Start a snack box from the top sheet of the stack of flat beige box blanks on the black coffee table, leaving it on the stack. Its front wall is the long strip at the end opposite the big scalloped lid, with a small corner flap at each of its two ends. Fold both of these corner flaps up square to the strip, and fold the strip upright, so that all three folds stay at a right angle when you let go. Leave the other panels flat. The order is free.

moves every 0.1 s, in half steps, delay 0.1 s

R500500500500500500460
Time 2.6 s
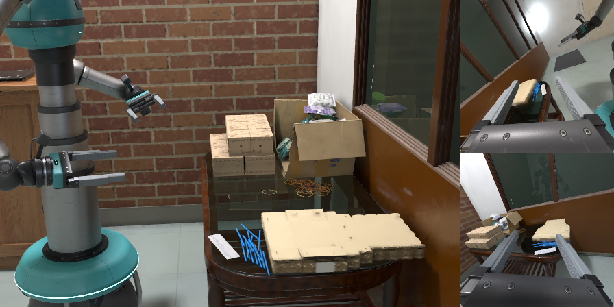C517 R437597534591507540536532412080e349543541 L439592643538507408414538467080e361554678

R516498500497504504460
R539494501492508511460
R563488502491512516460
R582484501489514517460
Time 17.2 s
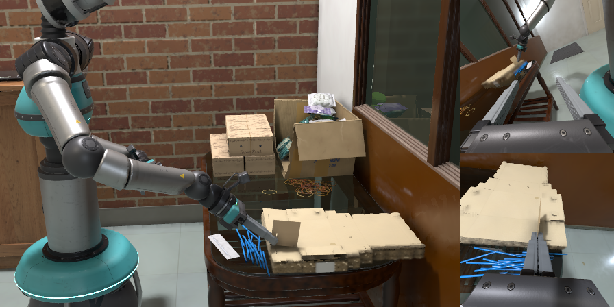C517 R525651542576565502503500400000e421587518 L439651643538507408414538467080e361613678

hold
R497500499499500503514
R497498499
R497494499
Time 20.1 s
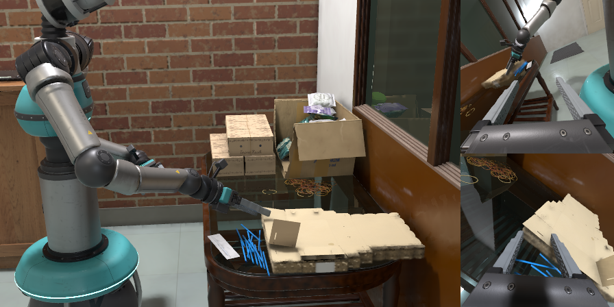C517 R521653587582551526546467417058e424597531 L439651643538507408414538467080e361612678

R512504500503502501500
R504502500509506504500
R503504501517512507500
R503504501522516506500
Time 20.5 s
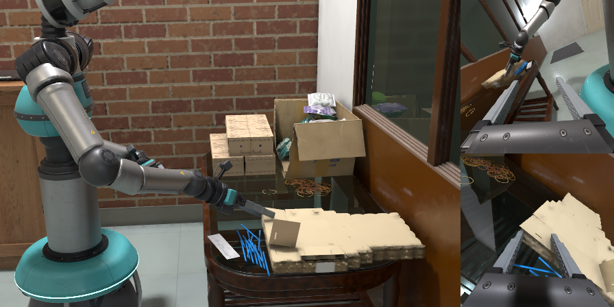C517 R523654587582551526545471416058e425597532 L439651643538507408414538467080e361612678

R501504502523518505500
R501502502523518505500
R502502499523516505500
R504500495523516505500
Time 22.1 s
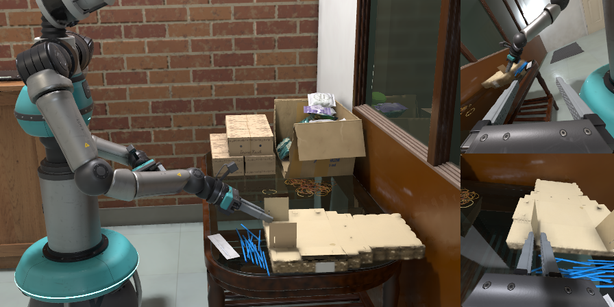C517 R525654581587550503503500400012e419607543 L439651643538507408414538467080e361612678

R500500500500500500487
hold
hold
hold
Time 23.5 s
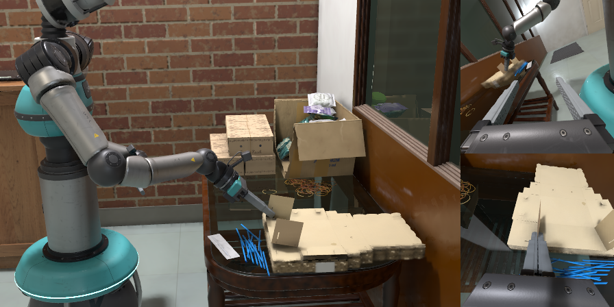C517 R527650581573569502504500400000e427600540 L439651643538507408414538467080e361612678

R505490502498500530500
R505492502500500530500
R505492502500500525500
R504494503499500519500
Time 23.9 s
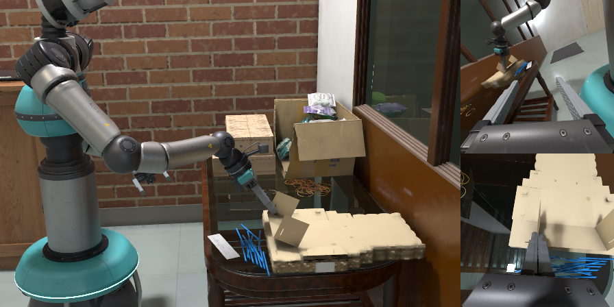C517 R528648581556583502504500400000e437594543 L439651643538507408414538467080e361612678

R503496501499500510500
R502498499499500503516
R502496499
R504494500501500497500
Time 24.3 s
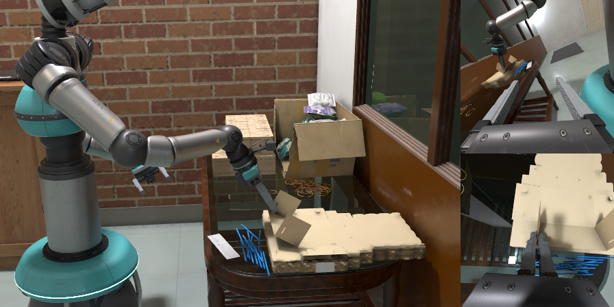C517 R528647581550587502504500400009e440591545 L439651643538507408414538467080e361612678

R507494501500500488500
R507496501501500477500
R506494499503500471500
R506494499502500470500
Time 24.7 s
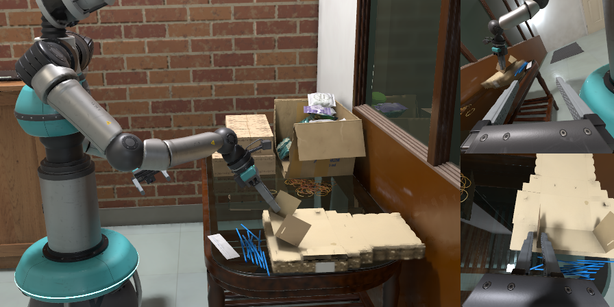C517 R530646581560580502504500400016e438593543 L439651643538507408414538467080e361612678

R507494501502500470500
R507494501502500470500
R506492499501500468500
R504494500502500470500
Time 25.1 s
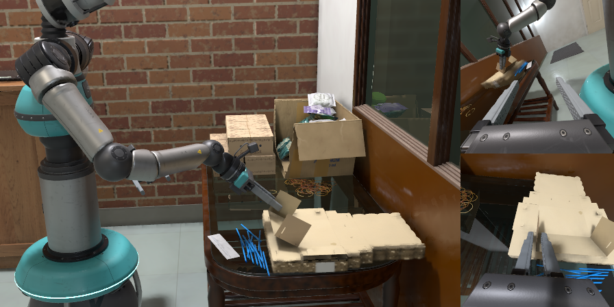C517 R531645581577564503504500400016e431597540 L439651643538507408414538467080e361612678

R503494501502500474500
R504494503502500478500
R503496501501500486500
hold
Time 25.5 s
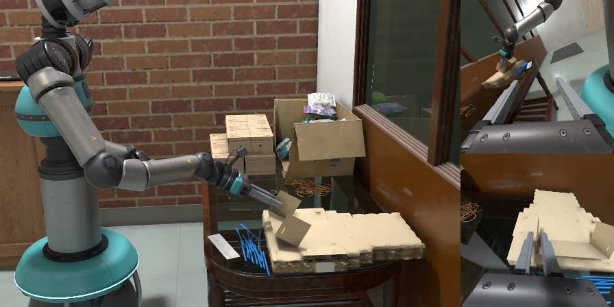C517 R532643581587549504504500400016e425602541 L439651643538507408414538467080e361612678

hold
R500500500500500500484
hold
hold
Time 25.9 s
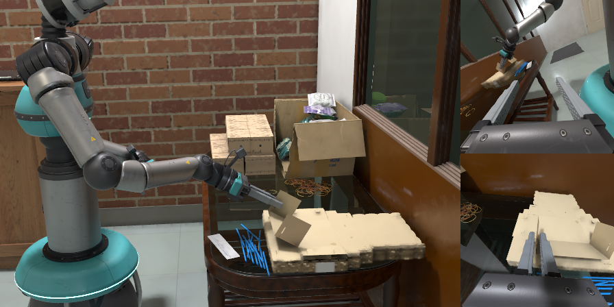C517 R532643581588548504504500400006e425603541 L439651643538507408414538467080e361612678

hold
hold
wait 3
R506498499499500514500
R513496500498500526500
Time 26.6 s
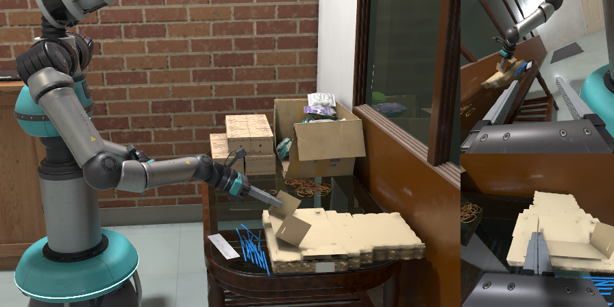C517 R532643581588548504504500400000e425603541 L439651643538507408414538467080e361612678

R516496500498500530500e545468507
R513496502499500532500
R513496502499500532500
R514498501498500530500
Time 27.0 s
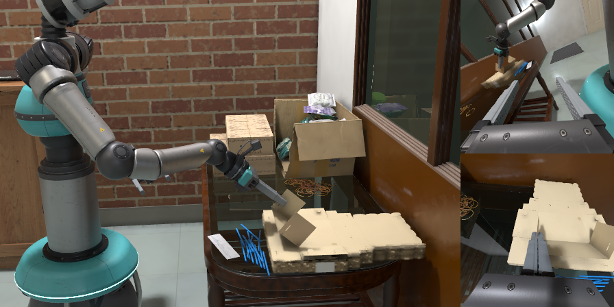C517 R535642581575566503504500400000e434596542 L439651643538507408414538467080e361612678

R514498501498500530500
R513500502498500530500
R510500501499500528500
R507500501500500521500
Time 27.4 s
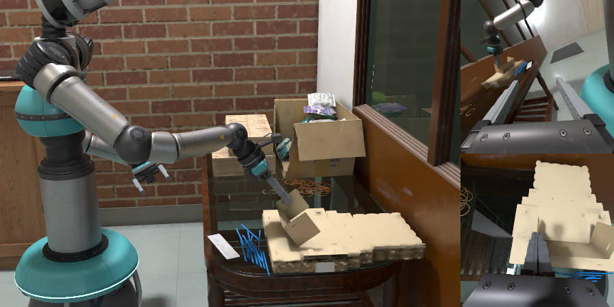C517 R538642581558581502504500400000e444588548 L439651643538507408414538467080e361612678

R504500500499500510500
R503500501499500503516
R503498501
R507496501501500497500
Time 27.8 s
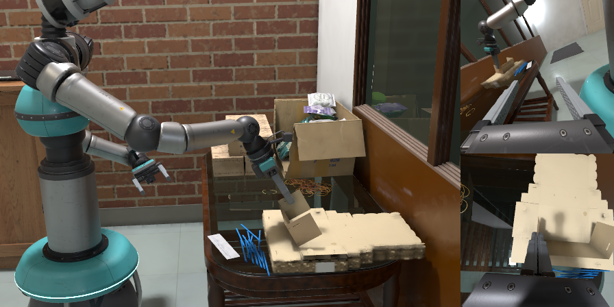C517 R539642581550587502504500400001e448584552 L439651643538507408414538467080e361612678

R507496501500500488500
R504498500501502477500
R501502497500502470500
R501502497502500470500
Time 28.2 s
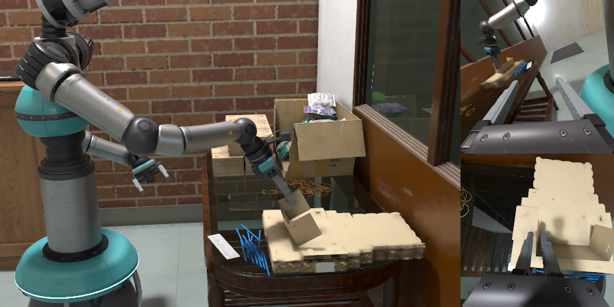C517 R540641582557582502503500400016e446586550 L439651643538507408414538467080e361612678

R502500499502500470500
R500500500501500468500
R500500500501500468500
R500498500502500470500
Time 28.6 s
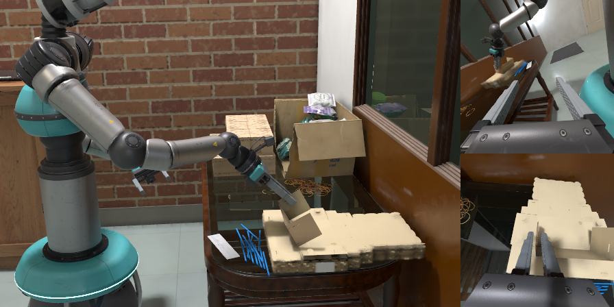C517 R540642581575566502503500400016e438593545 L439651643538507408414538467080e361612678

R498498501502500474500
R498500501501500477500
R500500500
hold
